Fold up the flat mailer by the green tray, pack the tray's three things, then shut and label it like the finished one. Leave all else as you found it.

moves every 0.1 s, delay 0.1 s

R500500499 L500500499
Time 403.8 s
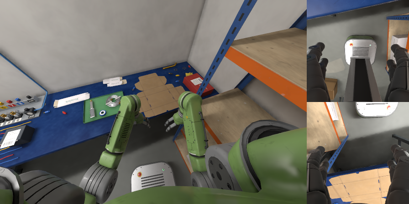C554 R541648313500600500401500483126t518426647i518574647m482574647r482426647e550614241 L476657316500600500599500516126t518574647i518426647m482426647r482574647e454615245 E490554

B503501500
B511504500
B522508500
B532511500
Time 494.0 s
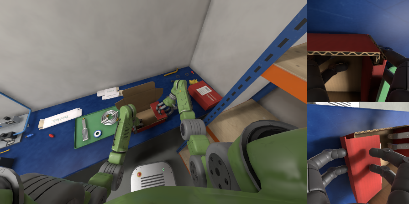C554 R517671346459583463418448476040t518472631i518528631m482531633r482472631e547616292 L467688324501600501408501461036t518526631i518474630m482474630r482526631e454642249 E490554

R492503495510498488500m500499500 Li500498502
R497505497512497488500m500498499
R498506497513497487500
R499507497513498487500m500498499
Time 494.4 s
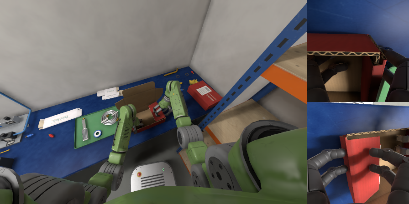C554 R516673345476594477411469466040t518472631i518528631m482530632r482472631e543620284 L467688324501600501408501461036t518526631i518474630m482474630r482526630e454642250 E490554

R499508498513498487500m500498499
R499508499513499487500t500501499 Lr500498500
R499508498513499487500 Li500497503
R500510498510499490500m500499500
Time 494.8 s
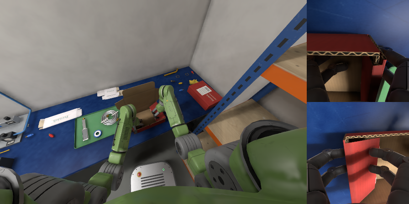C554 R516676346493600494408491461040t518472630i518528631m482528630r482471631e541623277 L467688324501600501408501461036t518526631i518474630m482473630r482526631e454642250 E490554

R500512499
R500510500r500501499 Lr500498499
R500505500i500501500
Lm500501501
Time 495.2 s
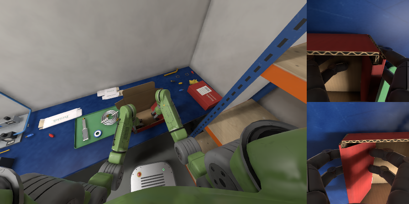C554 R516679346500600500408500460040t518472630i518528630m482528630r482472630e541626273 L467688324501600501408501461036t518526631i518474630m482473631r482526631e454642250 E490554

Rt500501501
Rt500500501i500499500
R500504500i500495500
R501508500r500500501
R502511500t500505498i500494498m500494498r500507498
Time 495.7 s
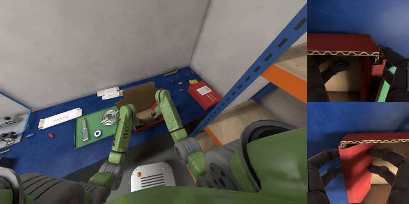C554 R516680346500600500408500460039t518472631i518527630m482528630r482472630e541626273 L467688324501600501408502461036t518526631i518474630m482473631r482526631e454642250 E490554

R503512500t500513495i500484493m500482492r500519492
R504511501t500519491i500476486m500473485r500528484 Lt500500499
R502509500t500517492i500476486m500476486r500525486
R500509499t500513495i500483491m500483491r500521490
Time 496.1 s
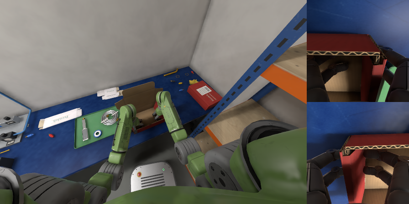C554 R518684346500600500408500460020t518480627i518516626m482516625r482481626e541628273 L467688324501600501408501461036t518526630i518474630m482474630r482526631e453642250 E490554

R499510499i500487494m500486494r500518492
R498508498t500506499i500493497m500492497r500514495 Lt500499500i500495503
Rr500513496
Li500495503
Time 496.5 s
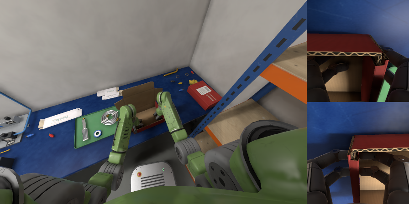C554 R518685347500600501408500460007t518486624i518509622m482509622r482486623e541628274 L466688325501600501408501461036t518527630i518475630m482475630r482527631e453642250 E490554

Li500494503
R499504498498500503500t500506497r500514493 Lt500498500
R499502498496500507500r500515492 Lm500499502r500496499
R500501499495500510500
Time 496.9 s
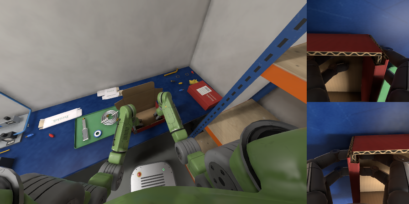C554 R519686347495600498408495460006t518486626i518508623m482508623r482486625e542628274 L467688324501600501408501461036t518526630i518474630m482475630r482527630e454642250 E490554

R501500499494500512500i500492496 Li500494503
R501500499495500510500 Lt500499500m500498502
R501501500497500506500t500505497i500491495m500491494 Li500494504
R501501500499500503500i500491494r500514492 Lm500497503
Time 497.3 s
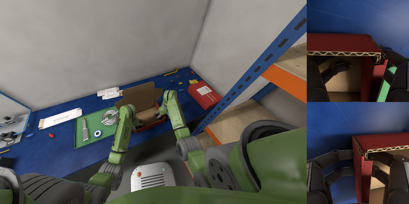C554 R519686347483598492410481461007t518487625i518509624m482509624r482487625e544628276 L467688324501600501408501461037t518526630i518473630m482475630r482526630e454642250 E490554

Rm500490493 Li500495504
hold
Lr500497500
Li500496504
hold
Lm500497502
Rt500503498i500492494m500491494r500512493
R500501500501500498500t500499501i500497498m500496498r500507497 Lm500496502
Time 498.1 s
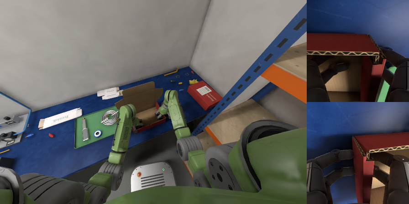C554 R519686347482598492410480461007t518487625i518509624m482509624r482487625e544628276 L467688324501600501408502461037t518526631i518473631m482475631r482526631e454642250 E490554

R500502500502500494500t500497502i500501500m500501500r500503499 Li500497504r500498499
R500503499503499492500t500495503i500503502m500503501r500501500e497498496 L500506498
R501503499503499492500t500495502i500505503m500505502r500498502 Lt500499501
R501503500503500492500t500507500i500495501m500494501r500507501
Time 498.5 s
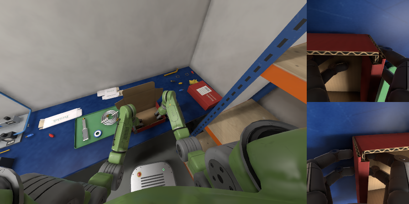C554 R519687347491599496409490460012t518483627i518511625m482511625r482487625e543628275 L467688324501600501408502461037t518526631i518473631m482474631r482526631e454642250 E490554

R501502500504500492500i500494500m500494500r500507501
R500500500t500507499m500494500r500506500 Li500498503
Rt500503500m500496499r500506499 Lt500500499
R500500500i500496499 L500500500500500500500r500499499
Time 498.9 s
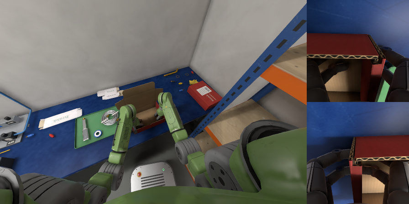C554 R520688347499600500408499460006t518488628i518510627m482510627r482488628e542628274 L467688324502600501408502461036t518525631i518473631m482474631r482526631e454642250 E490554

Rr500505498
hold
Li500499502
Lm500498500
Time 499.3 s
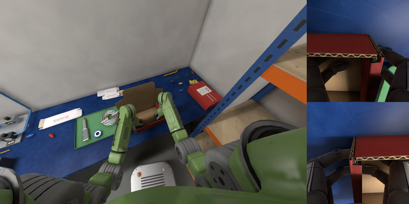C554 R520687347499600500408499460006t518488629i518510628m482510627r482489628e542628273 L467688324502600501408502461037t518526631i518473632m482472632r482526630e454642250 E490554

Li500499501m500499500
Rm500496499 L500503498
R501501498500500499500 L500507497499500503500m500501499
Rt500502499i500497499 L500508497i500499500
Lm500502500
Li500499502
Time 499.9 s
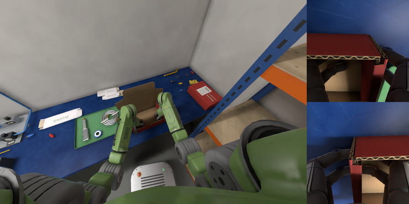C554 R520687347500600500408500460006t518488629i518510628m482510628r482489628e542628273 L467688324500600501408501461037t518526631i518473630m482472630r482526630e454642250 E490554

Li500500501m500501500
L499506497t500498499i500504500m500504500r500496499
Rt500501499i500498499m500498499r500502499 L497495498t500499500i500502500m500502500r500498500
Rt500499500i500499500m500499500r500500501 L493478498499499501500t500501500i500500501m500500501r500501500
R500498499i500501500m500501500r500499500 L492462502i500497500m500497500
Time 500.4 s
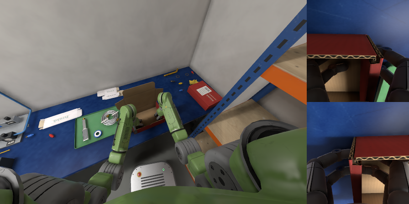C554 R520687347500600500408500460006t518488629i518510628m482510627r482489628e542628273 L466686324500600500408500461034t518525630i518475630m482474630r482524630e454642250 E490554

R500494499t500498500i500502500m500502500r500498500 L494458503t500503500i500496500m500497500r500504500
R500481501501500500500t500498500i500503500m500503500r500498500 L499459507i500497500m500498500
R499462503t500497500i500504500m500504500r500497500 L506463510i500498501m500499501r500502501
R495452504t500491501i500510501m500510501r500490501e498492505 L513480511e505475513
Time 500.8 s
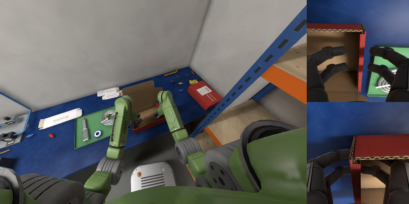C554 R520679347500600501408500460012t518485629i518513628m482513628r482486628e542626273 L465667327500600500408500460040t518528630i518472630m482471630r482528630e455633256 E490554

R489453506t500486502i500515502m500515502r500485502 L518503512e506491511
R480471504i500513502m500513502r500488502 L515511510t500501500e505501509
R473498497 L507507505
R477512494i500504501m500504501 L501504500
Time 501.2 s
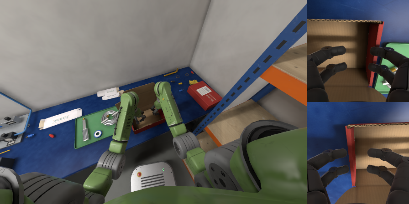C554 R512668348500600500408500460039t518472631i518527630m482527630r482473630e538623277 L471670331499600499408499460042t518529630i518471631m482471631r482529631e456631259 E490554

R489511495 L500505498
R498508497r500499500 L500507498
R501508499 L500509499t500500501
R501511499 L500512499
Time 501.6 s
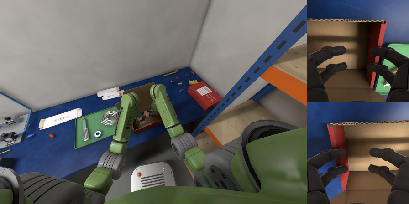C554 R509671348500600501408501460041t518472630i518528630m482529630r482472630e538625278 L471671331499600500408499460042t518529629i518471631m482471631r482528630e457632260 E491554

R501515499 L500515499r500501501
R501515499 L500515498t500501503
Rt500498503r500498501 Lr500502502
Rt500498504r500498502 Lt500501505
